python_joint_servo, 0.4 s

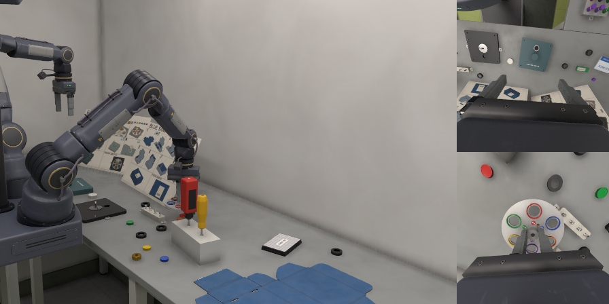R joints -3 49 2 84 -28 52 -21, 545 -168 85, 0 0 -100, -70 71 0, 23. L joints 8 -2 -7 95 -20 83 -13, 350 386 343, 0 0 -100, 0 100 0, 110. Torso joints 588. Base. Camera -410 -1443 651, 66 72 -24, 74 -67 4
right.servo_j([-0.054, 0.861, 0.041, 1.460, -0.493, 0.912, -0.370])
right.gripper.move(0.023)
left.servo_j([0.135, -0.040, -0.122, 1.652, -0.345, 1.445, -0.228])
left.gripper.move(0.110)
torso.move(0.588)
base.move(0.000, 0.000, 0.000)

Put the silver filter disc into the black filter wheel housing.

right.servo_j([-0.122, 0.814, 0.129, 1.616, -0.575, 0.885, -0.458])
right.gripper.move(0.013)
left.servo_j([0.135, -0.040, -0.123, 1.653, -0.345, 1.443, -0.228])
base.move(0.000, 0.000, 0.001)
